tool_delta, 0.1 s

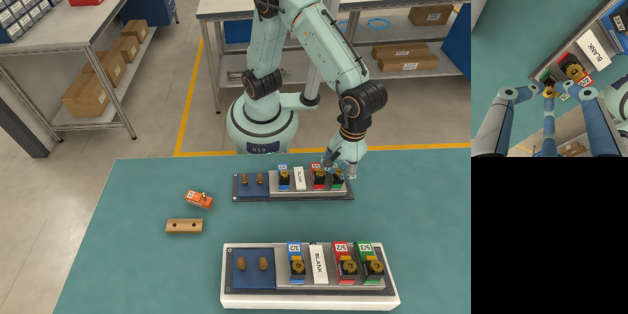R 245 647 481, 0 100 0, -23 0 97, 19, tips 0 -17 146, 15 8 146, -16 9 147. Base. Camera 758, -6 76 65, 100 8 0

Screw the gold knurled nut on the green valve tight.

R500500500500500533484t500514493i482490489m520490489
